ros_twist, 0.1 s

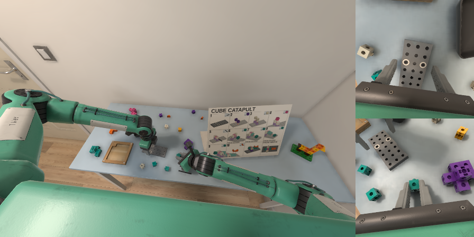R 428 31 801, 43 57 -70, 79 -61 -1, 19. L 460 200 815, 1 1 -100, 99 -13 0, 74. Base. Head 6 50. Camera 131 9 1488, 64 7 -77, 11 -99 0

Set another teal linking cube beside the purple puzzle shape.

right_twist: {linear: {x: -0.001, y: -0.008, z: -0.010}, angular: {x: 0.00, y: 0.00, z: 0.00}}
right_gripper: {position: 0.000}
left_twist: {linear: {x: 0.000, y: 0.000, z: 0.000}, angular: {x: 0.00, y: 0.00, z: 0.00}}
left_gripper: {position: 0.074}
cmd_vel: {linear: {x: 0.000, y: 0.000}, angular: {z: 0.00}}
head: {pan: 0.00, tilt: 0.00}
